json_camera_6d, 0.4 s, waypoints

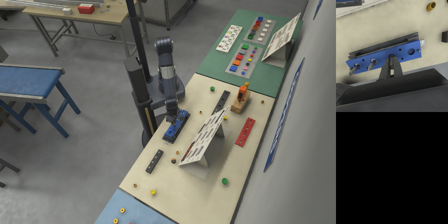R 42 75 1506, 9 58 81, -49 73 -48, 11. Base. Camera 1356, -9 -59 -81
{"arm": {"position": [0.042, 0.075, 1.506], "rotation": [0.868, 0.352, -0.351, -0.489, 0.731, -0.476], "gripper": 0.011}, "base": [0.000, 0.000, 0.000]}

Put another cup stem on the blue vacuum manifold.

{"arm": {"position": [0.043, 0.075, 1.505], "rotation": [0.868, 0.352, -0.351, -0.489, 0.731, -0.476], "gripper": 0.000}, "base": [0.000, 0.000, 0.000]}
